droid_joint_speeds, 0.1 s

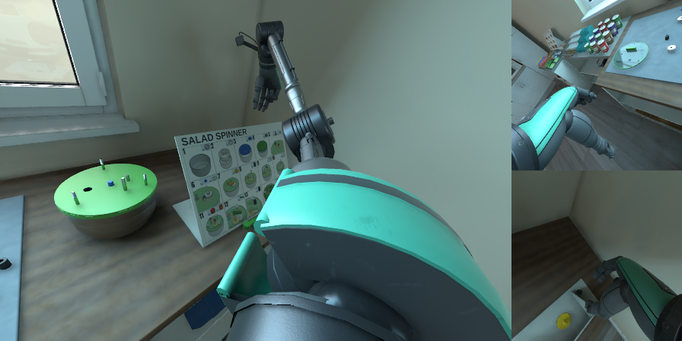R joints 112 81 -54 52 38 -112 46, 339 -751 308, 0 25 -97, -9 -96 -25, 46, tips 15 17 124, 24 78 126, 6 78 125, -10 40 65, -21 39 59. L joints 0 61 45 135 56 -108 43, 388 429 212, 0 0 -100, -86 -51 1, 96, tips 15 12 123, 21 -106 124, 4 -106 125, -13 -107 122, -28 -104 102. Torso joints 182. Base. Head -69 28. Camera 123 -85 468, 21 -82 -53, -91 -36 19

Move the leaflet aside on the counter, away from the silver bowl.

[-0.13, 0.10, 0.06, 0.30, 0.46, -0.12, -0.33, 0.55, 0.000, 0.000, 0.000, 0.000, 0.000, 0.000, 0.000, 0.000, 0.000, 0.000, 0.000, 0.000, 0.000, 0.000, 0.000, 0.00, 0.00, 0.00, 0.00, 0.00, 0.00, 0.00, 0.00, 0.000, 0.000, 0.000, 0.000, 0.000, 0.000, 0.000, 0.000, 0.000, 0.000, 0.000, 0.000, 0.000, 0.000, 0.000, 0.000, 0.000, 0.000, 0.00, 0.00, 0.00]
